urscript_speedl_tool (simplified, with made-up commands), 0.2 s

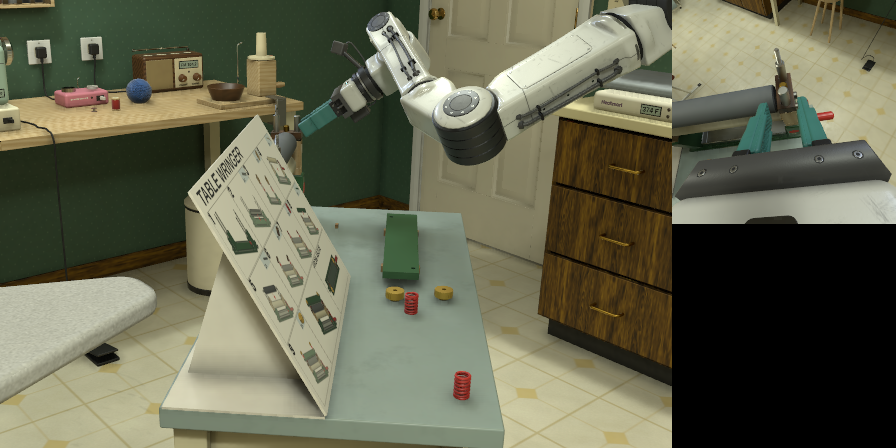R -46 334 1569, -80 59 6, 8 0 100, 35. Base. Camera 517, 1 32 95, 100 -2 0

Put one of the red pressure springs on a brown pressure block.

speedl(in_tool([-0.027, -0.054, -0.065, -0.04, 0.00, 0.03]), a=5)
rq_move(152)
set_base([0.000, 0.000, 0.00])
